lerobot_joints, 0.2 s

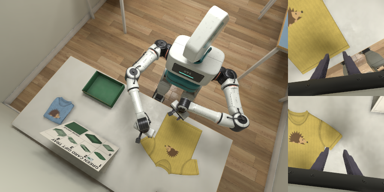R joints 100 13 -100 58 -74 84 47, 587 -68 116, 2 10 -99, -5 -99 -10, 50. L joints 101 26 -96 114 -82 87 63, 366 68 97, 0 3 -100, -42 -91 -3, 47. Torso joints 280. Base. Camera 732 -34 1196, -33 -15 -93, -47 88 3
{"right_j1.pos": 99.9, "right_j2.pos": 12.6, "right_j3.pos": -99.6, "right_j4.pos": 57.5, "right_j5.pos": -74.3, "right_j6.pos": 84.1, "right_j7.pos": 46.8, "right_grip.pos": 39, "left_j1.pos": 101.1, "left_j2.pos": 25.9, "left_j3.pos": -95.7, "left_j4.pos": 114.4, "left_j5.pos": -81.6, "left_j6.pos": 86.9, "left_j7.pos": 62.7, "left_grip.pos": 37, "t1.pos": 280.4, "forward.pos": 0.0, "left.pos": 0.0, "turn_left.pos": 0.0}

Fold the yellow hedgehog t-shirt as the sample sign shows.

{"right_j1.pos": 97.7, "right_j2.pos": 10.3, "right_j3.pos": -100.7, "right_j4.pos": 53.9, "right_j5.pos": -75.9, "right_j6.pos": 82.5, "right_j7.pos": 45.8, "right_grip.pos": 39, "left_j1.pos": 99.6, "left_j2.pos": 22.7, "left_j3.pos": -97.2, "left_j4.pos": 112.9, "left_j5.pos": -83.4, "left_j6.pos": 85.3, "left_j7.pos": 72.6, "left_grip.pos": 39, "t1.pos": 280.4, "forward.pos": 0.0, "left.pos": 0.0, "turn_left.pos": 0.0}
